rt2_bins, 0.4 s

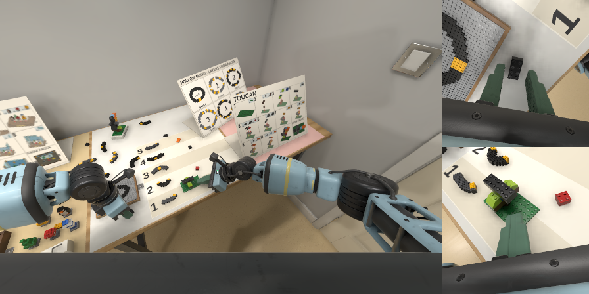R 473 83 19, 10 79 -60, 99 -12 0, 0. L 348 333 30, 0 0 -100, -67 -74 0, 30. Base. Head 0 48. Camera 149 0 588, 67 0 -74, 0 -100 0

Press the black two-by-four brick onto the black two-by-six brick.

0 128 128 128 128 128 128 255 128 128 117 128 128 128 185 128 128 128 128 128
